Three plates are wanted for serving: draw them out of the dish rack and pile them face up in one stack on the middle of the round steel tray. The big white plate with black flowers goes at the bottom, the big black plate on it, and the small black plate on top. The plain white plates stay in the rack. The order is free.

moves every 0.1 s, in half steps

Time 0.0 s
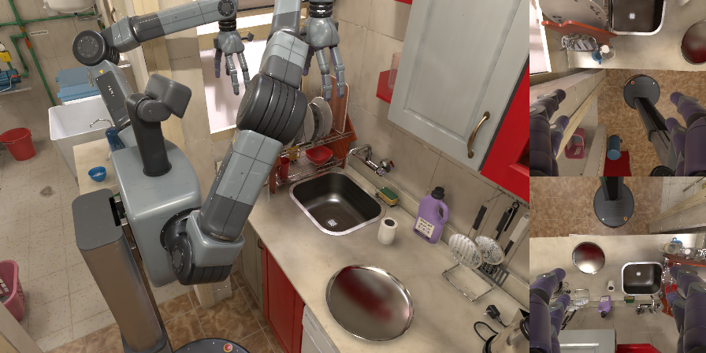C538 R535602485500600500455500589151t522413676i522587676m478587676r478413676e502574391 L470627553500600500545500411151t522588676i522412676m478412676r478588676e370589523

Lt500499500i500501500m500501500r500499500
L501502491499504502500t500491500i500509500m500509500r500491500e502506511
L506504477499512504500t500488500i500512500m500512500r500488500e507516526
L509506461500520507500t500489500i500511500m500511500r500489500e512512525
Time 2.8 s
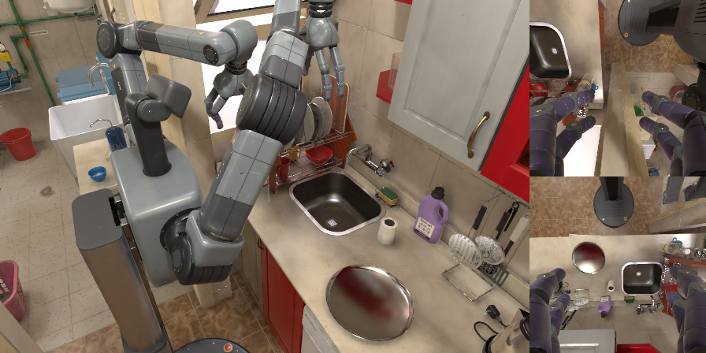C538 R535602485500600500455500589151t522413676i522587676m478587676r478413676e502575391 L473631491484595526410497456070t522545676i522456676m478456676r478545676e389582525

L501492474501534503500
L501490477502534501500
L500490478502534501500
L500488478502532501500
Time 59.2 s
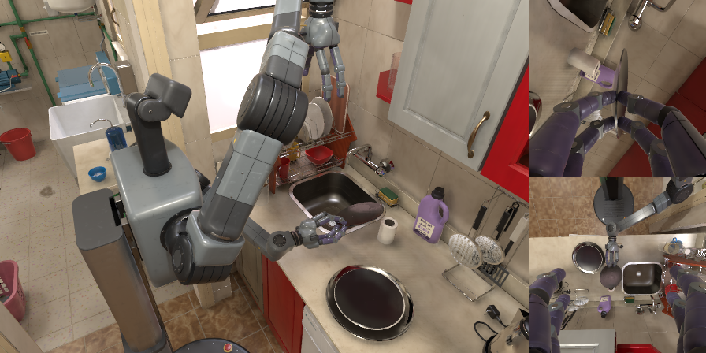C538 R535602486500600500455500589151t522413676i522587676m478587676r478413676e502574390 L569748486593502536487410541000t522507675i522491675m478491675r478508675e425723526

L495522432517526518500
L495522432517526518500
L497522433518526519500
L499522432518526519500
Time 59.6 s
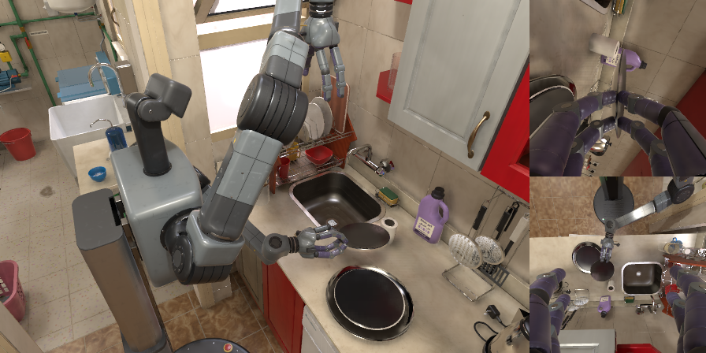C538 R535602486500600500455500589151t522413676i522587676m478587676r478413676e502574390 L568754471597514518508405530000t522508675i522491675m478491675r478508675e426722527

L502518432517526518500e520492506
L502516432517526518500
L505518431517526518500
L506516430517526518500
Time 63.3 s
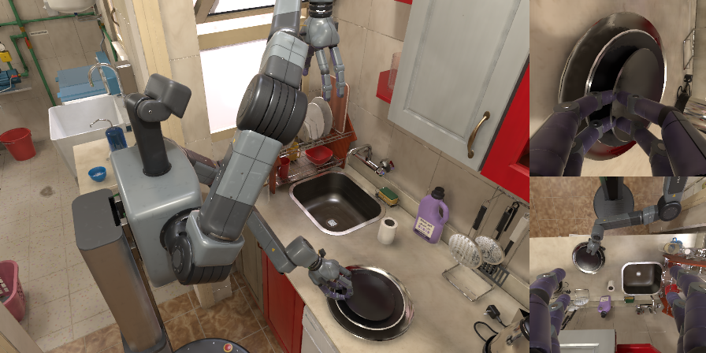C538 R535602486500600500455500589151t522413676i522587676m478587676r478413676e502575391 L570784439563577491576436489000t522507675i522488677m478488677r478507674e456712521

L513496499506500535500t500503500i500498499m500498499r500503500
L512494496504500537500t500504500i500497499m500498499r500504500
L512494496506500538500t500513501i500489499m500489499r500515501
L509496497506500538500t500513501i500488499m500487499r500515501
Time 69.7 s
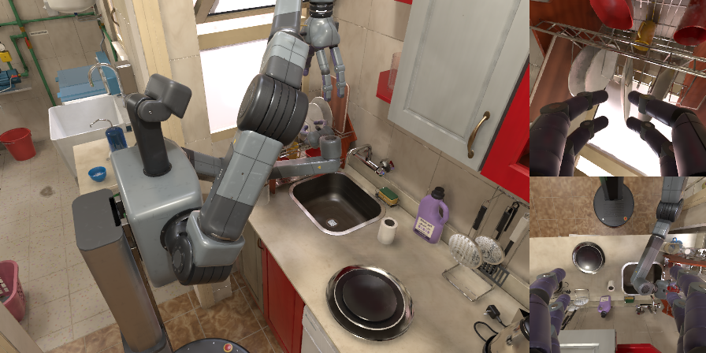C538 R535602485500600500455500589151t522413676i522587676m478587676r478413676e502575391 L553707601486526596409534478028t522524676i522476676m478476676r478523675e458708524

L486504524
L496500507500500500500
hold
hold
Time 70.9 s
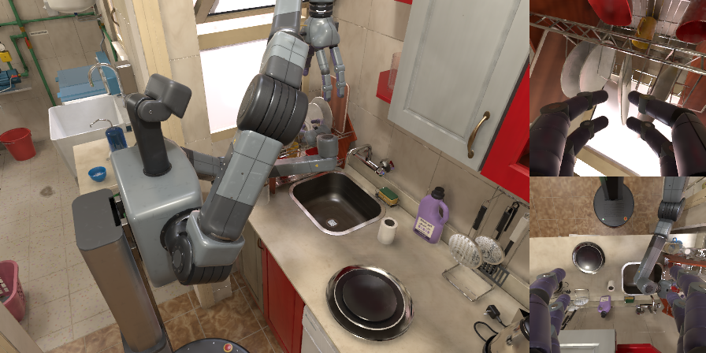C538 R535602485500600500455500589151t522413676i522587676m478587676r478413676e502575391 L551708604486526596409534477028t522524676i522476676m478477676r478523675e457709525

L496502509497498505500t500499500i500503499m500503499r500498500
L492504519493498510500t500491497i500514495m500514495r500488496
L491504525492498512500t500498500i500504499m500504499r500498500
L491506525493500510500t500491497i500513496m500513496r500487496
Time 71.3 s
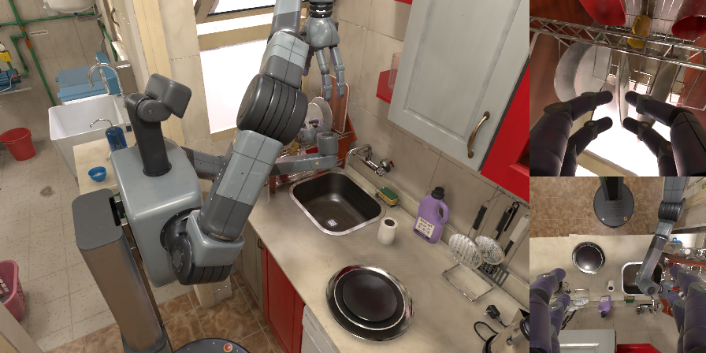C538 R535602486500600500455500589151t522413676i522587676m478587676r478413676e502575391 L550709608483529594407528475014t522518674i522485673m478485673r478516673e458707525

L491506525497500508500t500502502i500495503m500494503r500504503
L490508522m500495502r500504502
L491506521m500492503
L492506519
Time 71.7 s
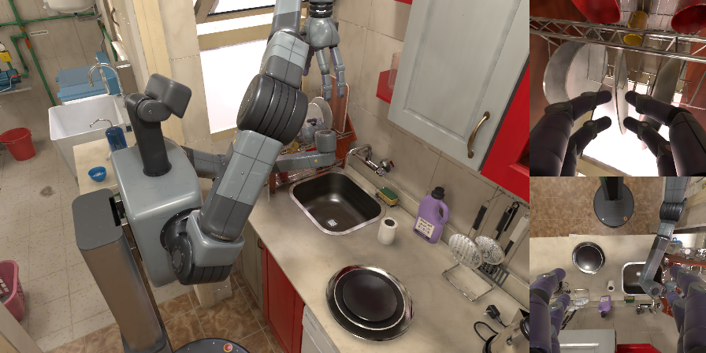C538 R535602486500600500455500589151t522413676i522587676m478587676r478413676e502575391 L548710613482529594406524475020t522520676i522481676m478481675r478519676e457706527

L495506518t500501500
L496506517499500502500i500499500
L503502514498500503500
L511500509498500503500
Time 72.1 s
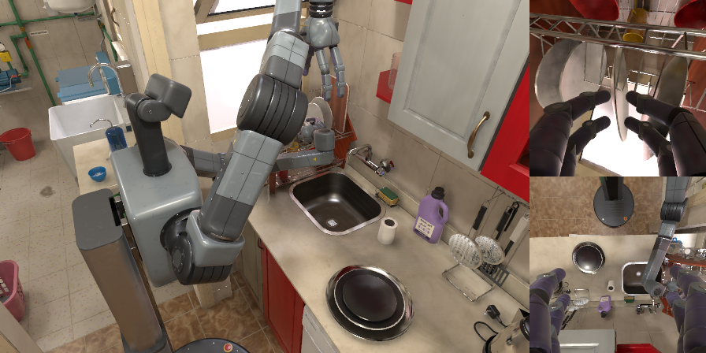C538 R535602486500600500455500589151t522413676i522587676m478587676r478413676e502575391 L547712617481530594406523474022t522521676i522480676m478480676r478520676e458705527

L516498508498500503500
L516498508498500503500
L516498506498500503500
L516498506497502505500
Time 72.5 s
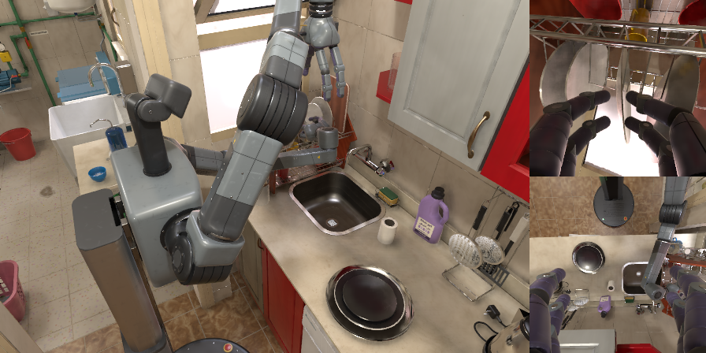C538 R535602486500600500455500589151t522413676i522587676m478587676r478413676e502575391 L551711618480531593406520473022t522521676i522479676m478480676r478521676e462702526

L514498507497502505500
L514496507498500503500
L516498506498500503500
L517498507498500503500
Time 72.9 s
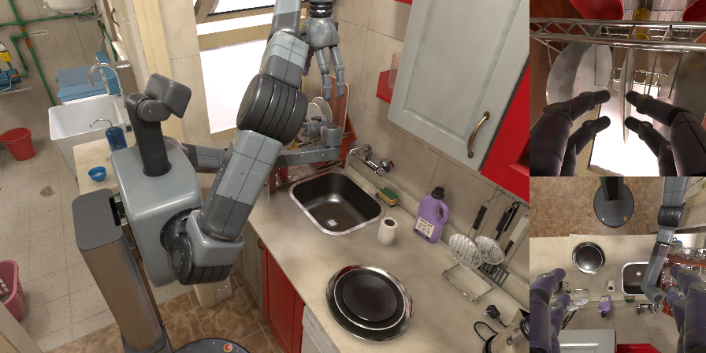C538 R535602486500600500455500589151t522413676i522587676m478587676r478413676e502575391 L554711620479532593405516473022t522521676i522479676m478480676r478521676e467698525

L516500508497500505500
L516496506
L516494494499502502500
L517490482499502502500
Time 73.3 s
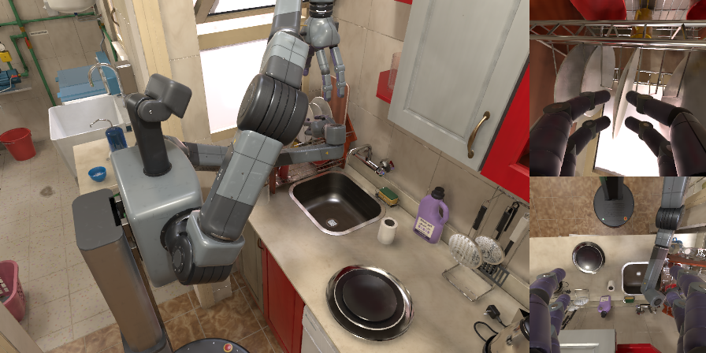C538 R535602486500600500455500589151t522413676i522587676m478587676r478413676e502575391 L558711621479533592405513473022t522521676i522479676m478480676r478521676e472694523

L516488472
L516486469
L516486469
L513488473
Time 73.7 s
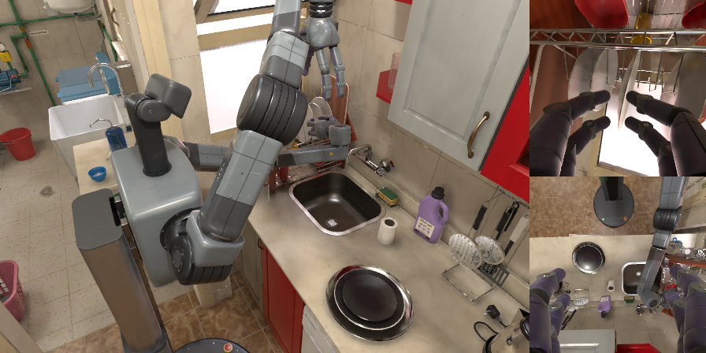C538 R535602485500600500455500589151t522413676i522587676m478587676r478413676e502575391 L561708614479533592404512474022t522521676i522479676m478480676r478521676e474693521

L508494484
L503498495
hold
hold
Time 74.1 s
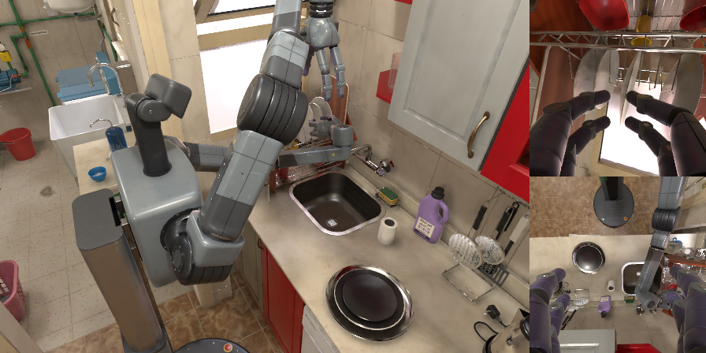C538 R535602486500600500455500589151t522413676i522587676m478587676r478413676e502575391 L563707612479533592404512474022t522521676i522479676m478480676r478521676e475692520

L506492480t500504500i500496500m500496500r500504500
L513484458t500512500i500487500m500487500r500512500
L504480443t500516500i500484500m500484500r500516500
L488482435t500512500
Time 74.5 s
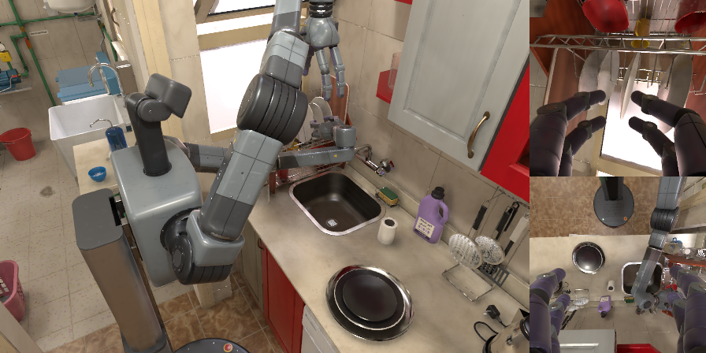C538 R535602486500600500455500589151t522413676i522587676m478587676r478413676e502575391 L564704605479533592404512474042t522531676i522470676m478470676r478530676e475694518

L476484436e472534506
L471484442
L474488459
L482494469
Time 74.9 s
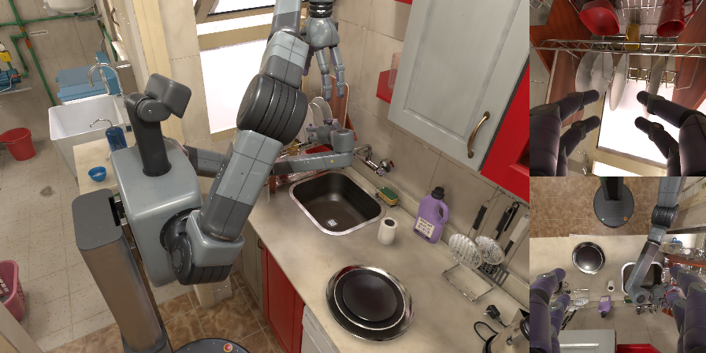C538 R535602486500600500455500589151t522413676i522587676m478587676r478413676e502575391 L559701592480533592404513474055t522537676i522463676m478463676r478537676e469701519

L492496483
hold
hold
hold
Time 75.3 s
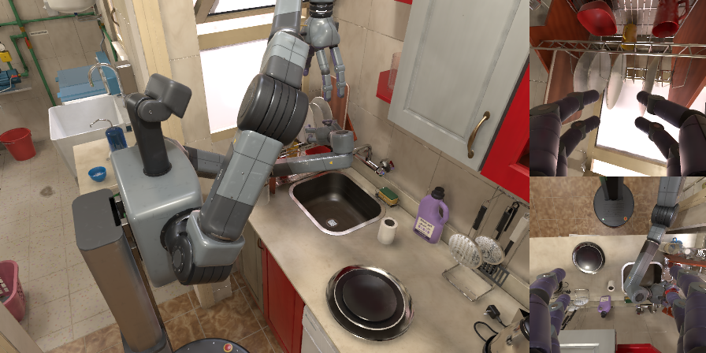C538 R536602485500600500455500589151t522413676i522587676m478587676r478413676e502575391 L558701590479533592404512474055t522537676i522463676m478463676r478537676e468702519

hold
hold
hold
hold
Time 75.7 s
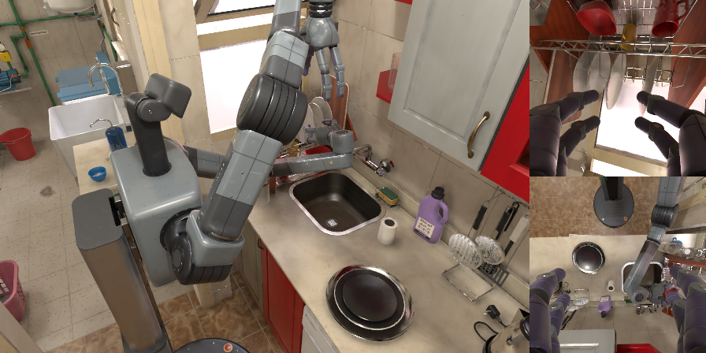C538 R535602486500600500455500589151t522413676i522587676m478587676r478413676e502575391 L558701590479533592404512474055t522537676i522463676m478463676r478537676e468702519

hold
hold
hold
hold
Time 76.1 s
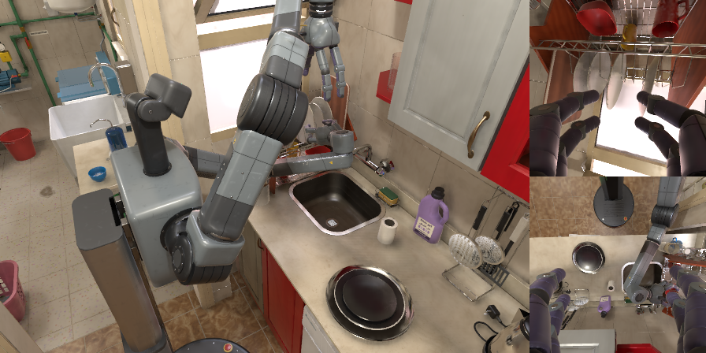C538 R535602486500600500455500589151t522413676i522587676m478587676r478413676e502575391 L558701590479533592404512474055t522537676i522463676m478463676r478537676e468702519

hold
hold
hold
hold
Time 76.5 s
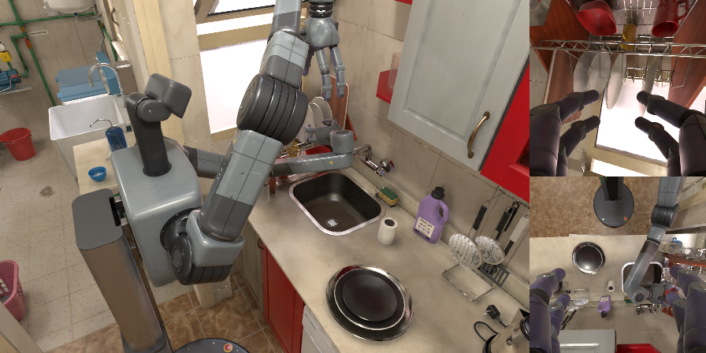C538 R535602486500600500455500589151t522413676i522587676m478587676r478413676e502575391 L558701590479533592404512474055t522537676i522463676m478463676r478537676e468702519

done
